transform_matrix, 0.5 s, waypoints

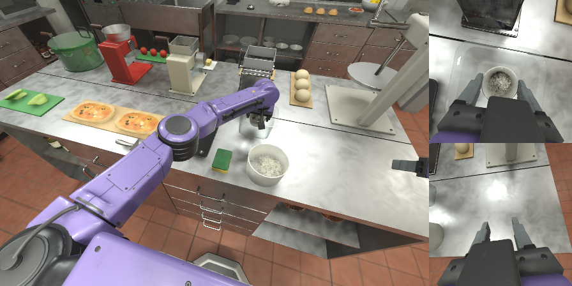R 524 -439 188, 61 6 -79, 9 -100 0, 50. L 731 -2 85, 46 0 -89, -1 -100 0, 75. Camera 123 21 614, 60 18 -78, 28 -96 0
right matrix: 0.785 0.091 0.612 0.524 0.072 -0.996 0.055 -0.439 0.615 0.001 -0.789 0.188; gripper: 0.050
left matrix: 0.887 -0.007 0.461 0.731 -0.006 -1.000 -0.003 -0.002 0.461 0.000 -0.887 0.085; gripper: 0.075

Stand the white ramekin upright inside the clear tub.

right matrix: 0.785 0.091 0.613 0.524 0.072 -0.996 0.055 -0.439 0.615 0.001 -0.789 0.188
left matrix: 0.886 -0.006 0.463 0.731 -0.005 -1.000 -0.004 -0.002 0.463 0.001 -0.886 0.046; gripper: 0.065
